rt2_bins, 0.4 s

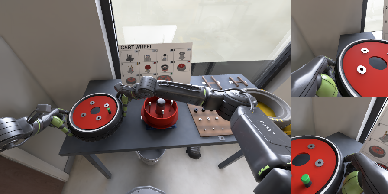R 498 96 70, -17 42 -89, 93 36 -1, 75, tips 12 -13 122, 15 109 122, 6 44 74, -10 40 66, -21 39 60. L 414 302 72, 17 -41 -89, -92 -40 1, 74, tips 10 13 122, 14 -108 122, 6 -44 74, -10 -40 66, -21 -39 59. Base. Head -4 45. Camera 105 -3 522, 70 -5 -71, -7 -100 0

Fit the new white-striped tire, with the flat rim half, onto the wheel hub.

0 128 124 183 127 127 127 95 130 129 128 128 126 129 128 128 128 128 128 128 128 128 128 129 124 184 127 128 126 98 132 127 128 129 130 128 128 128 128 128 128 128 128 128 128 128 128 128 128 128
